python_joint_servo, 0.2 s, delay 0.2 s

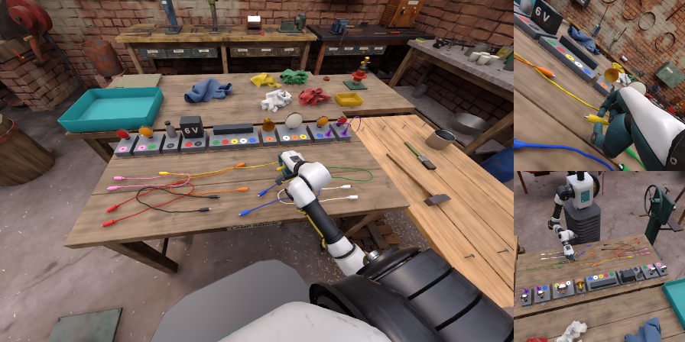R joints -4 26 122 7 -56 24, 479 -331 842, 35 -2 -94, 93 -12 35, 2, tips 18 34 106, 19 58 108, 7 45 63, -10 43 56, -22 42 51. Torso joints 297. Base. Camera 99 -39 1391, 57 -27 -78, -39 -92 2
arm.servo_j([-0.069, 0.454, 2.130, 0.121, -0.983, 0.427])
arm.gripper.move(0.002)
arm.move_thumb(0.018, 0.034, 0.106)
arm.move_index(0.019, 0.058, 0.108)
arm.move_middle(0.007, 0.045, 0.063)
arm.move_ring(-0.010, 0.043, 0.056)
arm.move_little(-0.022, 0.042, 0.051)
torso.move(0.297)
base.move(0.000, 0.000, 0.000)

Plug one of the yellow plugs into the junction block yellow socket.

arm.servo_j([-0.068, 0.451, 2.131, 0.118, -0.986, 0.425])
arm.gripper.move(0.000)
arm.move_thumb(0.019, 0.047, 0.100)
arm.move_index(0.021, 0.045, 0.101)
base.move(0.000, -0.014, -0.013)
